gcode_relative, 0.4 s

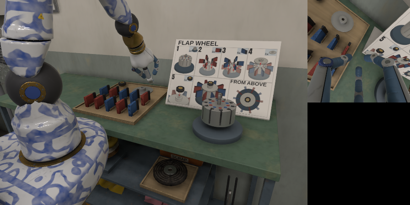R 501 -56 150, 54 1 -84, 6 -100 2, 33, tips 0 -27 146, 20 11 145, -20 11 145. Base. Camera -208 -443 411, 80 42 -43, 45 -89 -5

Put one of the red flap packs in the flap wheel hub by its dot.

G91 G1 X13.2 Y26.2 Z-29.7 A0.3 B0.2 C0.4 S37.0
M100 (thumb) 0.0 -0.6 0.4
M100 (index) 4.4 2.9 1.8
M100 (middle) -5.4 3.0 1.9
